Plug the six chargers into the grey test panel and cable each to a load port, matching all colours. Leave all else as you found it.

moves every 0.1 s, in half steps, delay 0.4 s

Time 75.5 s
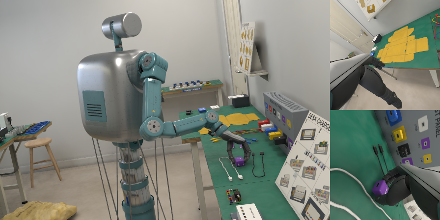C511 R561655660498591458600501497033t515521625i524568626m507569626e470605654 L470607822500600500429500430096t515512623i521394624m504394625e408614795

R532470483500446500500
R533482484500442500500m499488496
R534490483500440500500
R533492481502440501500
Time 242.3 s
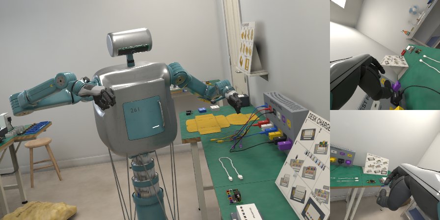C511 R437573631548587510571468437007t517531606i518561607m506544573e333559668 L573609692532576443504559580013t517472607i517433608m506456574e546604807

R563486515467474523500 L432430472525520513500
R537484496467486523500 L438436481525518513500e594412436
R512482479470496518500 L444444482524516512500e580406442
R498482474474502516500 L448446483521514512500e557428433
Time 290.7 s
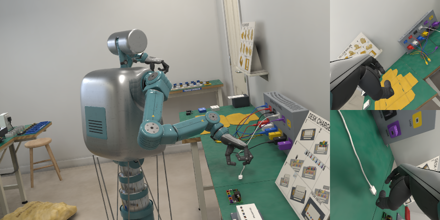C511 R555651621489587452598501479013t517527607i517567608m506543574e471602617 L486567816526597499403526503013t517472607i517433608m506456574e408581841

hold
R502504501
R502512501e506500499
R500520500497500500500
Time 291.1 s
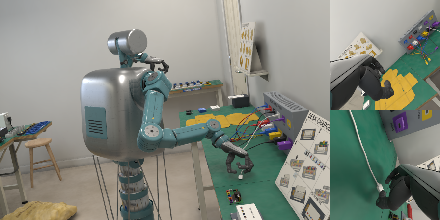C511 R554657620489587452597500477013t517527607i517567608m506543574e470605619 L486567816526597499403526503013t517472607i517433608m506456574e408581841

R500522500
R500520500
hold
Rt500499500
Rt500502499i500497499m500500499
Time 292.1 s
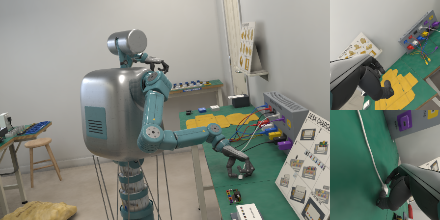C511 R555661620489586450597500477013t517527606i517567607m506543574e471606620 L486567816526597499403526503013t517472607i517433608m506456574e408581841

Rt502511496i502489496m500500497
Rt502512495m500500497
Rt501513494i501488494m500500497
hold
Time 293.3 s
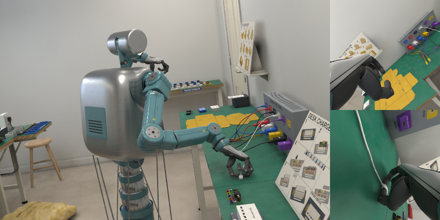C511 R555660620489586451597499477004t517534606i521560607m506544563e471606620 L486567816526597499403526503013t517472607i517433608m506456574e408581841

R500496500i499495497
hold
hold
hold
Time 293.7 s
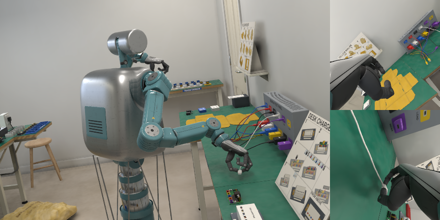C511 R554654620489586451597500477004t518534606i520560608m506545562e470604618 L486567816526597499403526503013t517472607i517433608m506456574e408581841

R502482514500496500500t501506497i501494497
R506468533500492500500t501507496i502493496
R510472566500484500500t501508496e526498494
R512486594500476500500t500509496i501491496e539508500
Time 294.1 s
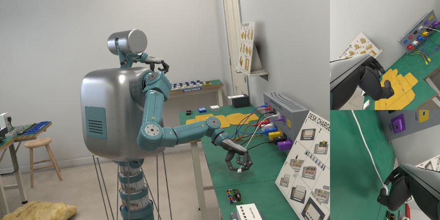C511 R554654620488586451597500477005t518533606i518560607m506545562e470604618 L486567816526597499403526503013t517472607i517433608m506456574e408581841

R514494612500472500500i501491496e551518507
R514496620500470500500
R515494621500470500500
R515494621500468500500
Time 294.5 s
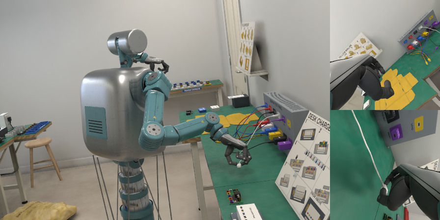C511 R556649628492586450599500483005t518533606i519560607m506545562e473603618 L486567816526597499403526503013t517472607i517433608m506456574e408581841

R517492622502466501500
R519490619502462501500e582520536
R524484615500456500500t501511495i502489494e581510530
R526478609500450500500t501513494i502488493e576500527
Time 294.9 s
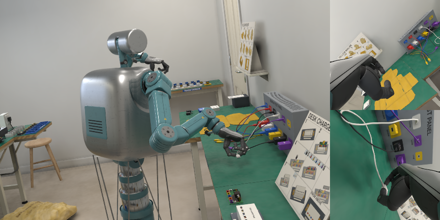C511 R559648652503586449600500505005t518533606i518560608m506545562e485608620 L486568816526597499403526503013t517472607i517433608m506456574e408581841

R529472598502444501500t502515492i503486491
R531470588502442501500t502517491i503484490
R533468582502442501500t502519489i504483489
R535468579500442500500t502520489i504482489
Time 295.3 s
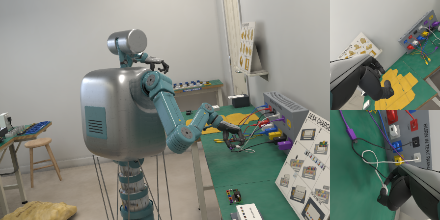C511 R564646677517586451595500532005t518533606i519560608m506545562e502613627 L486568816526597499403526503013t517472607i517433608m506456574e408581841

R535474579500442500500i504482488
R535484576502442501500
R537496575502442501500
R540506572502442501500
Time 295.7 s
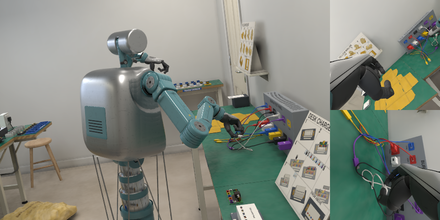C511 R571639697534586461574500567005t518533606i518560607m506545562e516609631 L486567816526597499403526503013t517472607i517433608m506456574e408581841

R542514562502448501500
R544518546502454501500
R545520527502464501500
R545522512503474500500
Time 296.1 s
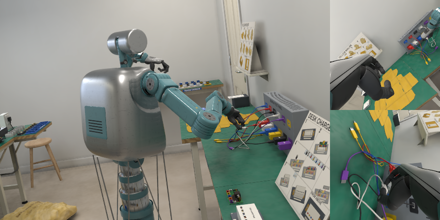C511 R579636714547585478541501591004t518534607i518560608m506545562e528602633 L486567816526597499403526503013t517472607i517433608m506456574e408581841

R542520503503482500500
R536518498502486501500t501518489i503483490
R521510498t501514492i503486493
Rt500510495i501490495m500500499
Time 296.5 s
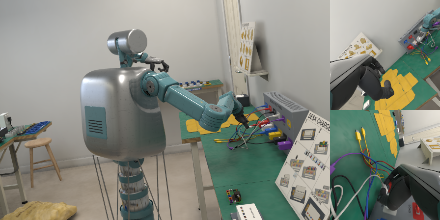C511 R588639724551586494509502600004t518534607i518560608m506545562e536597637 L486567816526597499403526503013t517472607i517433608m506456574e408581841

Ri499491495
hold
Rm500500501
hold
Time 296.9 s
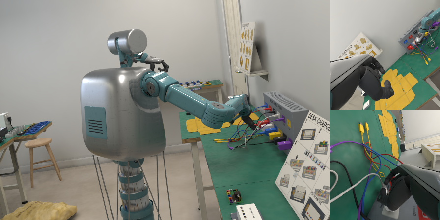C511 R595643725552586500498501600004t518534606i521560608m506545562e538596639 L486567816526597499403526503013t517472607i517433608m506456574e408581841

R499502502
hold
hold
hold
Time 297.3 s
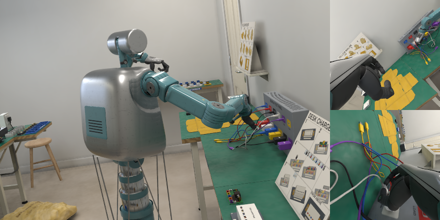C511 R595643725552586500498501600004t517534607i519560608m506545562e538596639 L486567816526597499403526503013t517472607i517433608m506456574e408581841

hold
R502500501502500501500
R502500501504500501500
R502500501504500501500
R501500498503500502500
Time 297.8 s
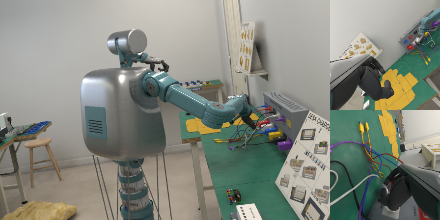C511 R595643725551586500498501600004t517534606i519560608m506545563e538596639 L486567816526597499403526503013t517472607i517433608m506456574e408581841

R503500500503502502500
R503500500503502502500
hold
R503500500502500501500
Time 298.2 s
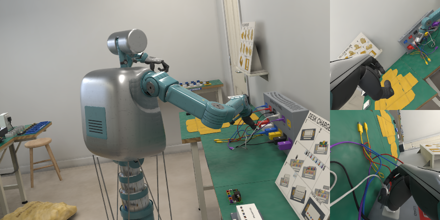C511 R595643725551586502498498600004t517534606i519560608m506545563e538596638 L486567816526597499403526503013t517472607i517433608m506456574e408581841

R506500499
R507500500
R506500502
R504500501
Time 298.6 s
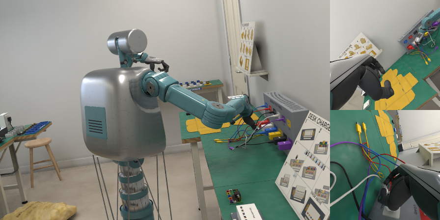C511 R596643725550587503499497600004t517534606i519560608m506545563e538596638 L486567816526597499403526503013t517472607i517433608m506456574e408581841

R506500499
R506500499
R507500500
R507500500t502511495i502490495
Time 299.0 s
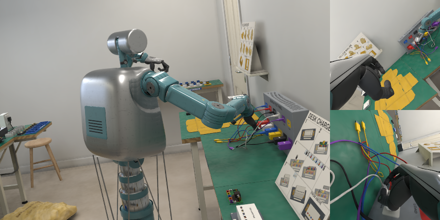C511 R597643725549587504499496600004t517534606i519560608m506545563e538596639 L486567816526597499403526503013t517472607i517433608m506456574e408581841

R508500499t502513493i502488493
R508500499t501515492i502486492
R508500499t501516491i502484491
R508500499t501518489i503483489
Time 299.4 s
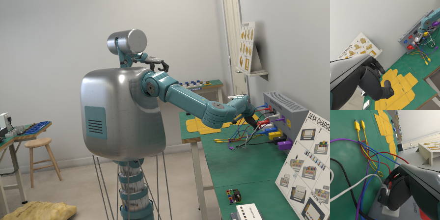C511 R598643725549587504499496600004t517534606i519560608m506545563e538596639 L486567816526597499403526503013t517472607i517433608m506456574e408581841

Rt502520488i504481488
hold
hold
hold
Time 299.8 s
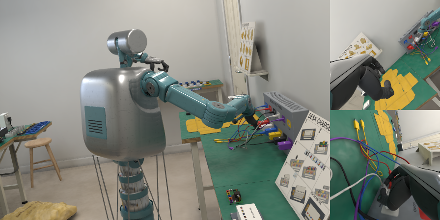C511 R598643725549587504499496600004t518534606i518560608m506545563e538596639 L486567816526597499403526503013t517472607i517433608m506456574e408581841

hold
R506502499
R508500499
R511500498
R514500498
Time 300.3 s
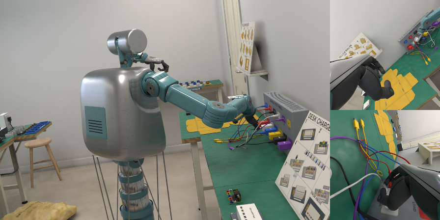C511 R599643725549587504499496600004t518534606i518560608m506545563e539596640 L486567816526597499403526503013t517472607i517433608m506456574e408581841

R517500497
R518500498
R521500498
R518500498
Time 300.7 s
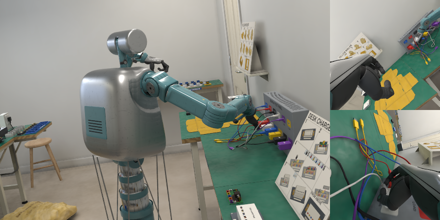C511 R599643725549587504499496600004t518534606i519560608m506545563e539596640 L486567816526597499404526503013t517472607i517433608m506456574e408581841

hold
hold
R511500498
R508502499
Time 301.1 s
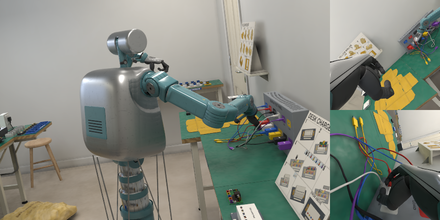C511 R601643725549587504499496600004t520534606i519560608m506545563e539596641 L486567816526597499404526503013t517472607i517433608m506456574e408581841

Rt499520489
hold
hold
Rt499510495i502490495
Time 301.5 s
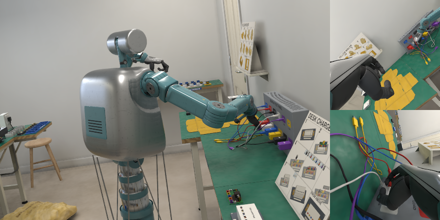C511 R601643725549587504499496600004t520534606i519560608m506545563e539596641 L486567816526597499404526503013t517472607i517433608m506456574e408581841

Rt501500500i500499500
Rt500499500i500501500
Rt500498500i499502500
Rt499497501i499503500
Rt500496502i500503500
Rt500498500
Rt499499499i500502500m500499504
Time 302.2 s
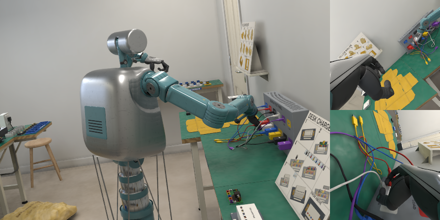C511 R602643725549587504499496600006t520533606i519561608m506545563e539596641 L486568816526597499403526503013t517472607i517433608m506456574e408581841

Rm500499506
Rt498500500m500500506
R493500500m500500506
R482502502496502499500m500500505
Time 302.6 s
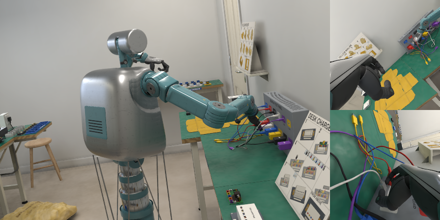C511 R602643725549587504499496600011t520529607i518564608m506545563e539596641 L486567816526597499403526503013t517472607i517433608m506456574e408581841

R474504502494502498500m500499505
R474504502494502498500
R482502502
R492500501
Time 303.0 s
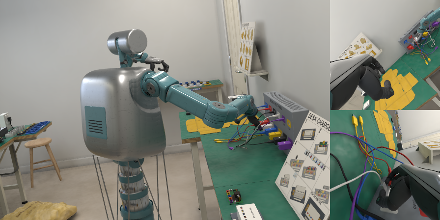C511 R601643725549587503499497600011t518529607i518565608m506544570e539596641 L486567816526597499403526503013t517472607i517433608m506456574e408581841

hold
hold
R497502500t500505500i500494500
R497504500500502500500
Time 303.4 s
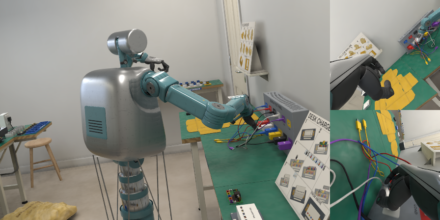C511 R597644725551586500501500600010t518529607i518565608m506544574e538596640 L486567816526597499403526503013t517472607i517433608m506456574e408581841

hold
Ri501494500
Ri501494500
Rt500501500i501494500
R502502501t500503499i501494499
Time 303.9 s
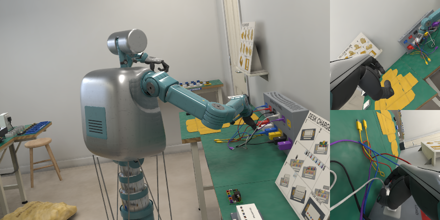C511 R596644725550586499501500600004t518533607i518560608m506544574e538597640 L486567816526597499403526503013t517472607i517433608m506456574e408581841

R504502501i500498499
R508502499t500504500i500500499
R511500498t500501499i500497498
R514498498t501506496i502491495m500500497
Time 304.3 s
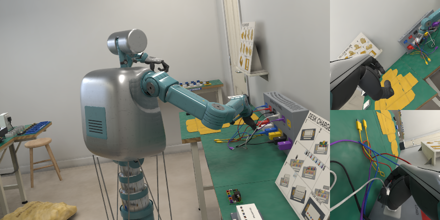C511 R596644725550586499502500600000t518535607i519554609m506544574e538597640 L486567816526597499403526503013t517472607i517433608m506456574e408581841

R516498499t501511493i503486492
R517498497500500500500t500512493i501486491m500500497
R520496497i499488493m500500497
R522494496m500500497
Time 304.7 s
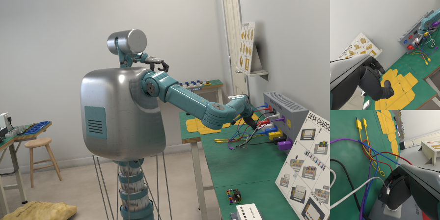C511 R597644725550587499501500600000t519537606i519553608m506544574e538597640 L486567816526597499403526503013t517472607i517433608m506456574e408581841

R526494494i502488493m500500497
R528494495m500500497
R525494496m500500497
R515494496
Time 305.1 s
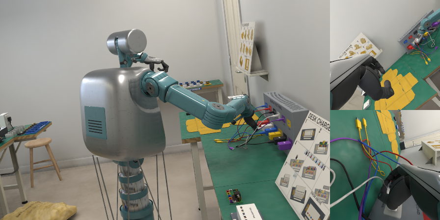C511 R597645725549587499501500600000t520538604i520551606m506544570e539597641 L486567816526597499404526503013t517472607i517433608m506456574e408581841

R507496497m500500497
R504496498
hold
Rm500501498
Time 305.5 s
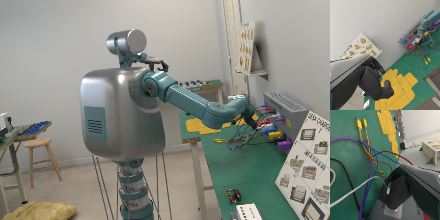C511 R597645725550587500501500600000t520538604i520551606m506544566e539597641 L486567816526597499404526503013t517472607i517433608m506456574e408581841

R506498499
Rm500501499
Rt499507497i501494496m500500502
Rt498498501i499506500m500499507
Rt498491502i498514501m500500507
Rt498489502i498515501m500499505
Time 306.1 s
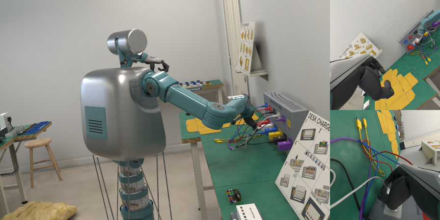C511 R597645725550587499501500600000t519538605i519551606m506545563e538597640 L486567816526597499403526503013t517472607i517433608m506456574e408581841

Rt498488503i498514502m500500502
Rt499494501i499506501m500500502
Rt500499500i500501500m500500504
R498496499i500498500
R488482496t500502499
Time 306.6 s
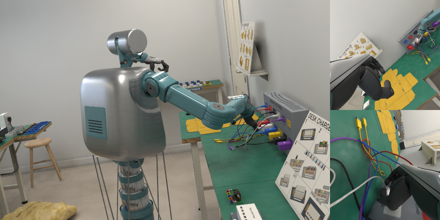C511 R598644725550586499501500600007t518531606i518563607m506544569e538597640 L486567816526597499403526503013t517472607i517433608m506456574e408581841

R473468493500502500500m500500501
R445470484500512500500
R418480477500522500500
R400494471499536502500e455522466
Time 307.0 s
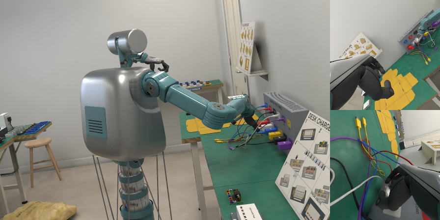C511 R598644725550587499501500600015t517526607i517568608m506544573e539597640 L486568816526597499403526503013t517472607i517433608m506456574e408581841

R400506471499548502500
R417518478500558500500
R438524488500562500500
R447530495500562500500
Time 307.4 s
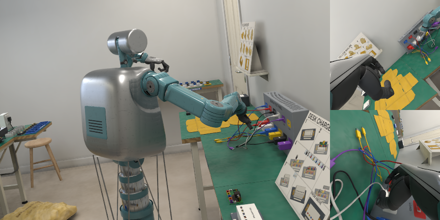C511 R587639722550587495509500600013t517528606i517567608m506544574e536593634 L486568816526597499403526503013t517472607i517433608m506456574e408581841

R455532498500562500500
R465532497500558500500
R477530498499552502500
R486530500499544502500
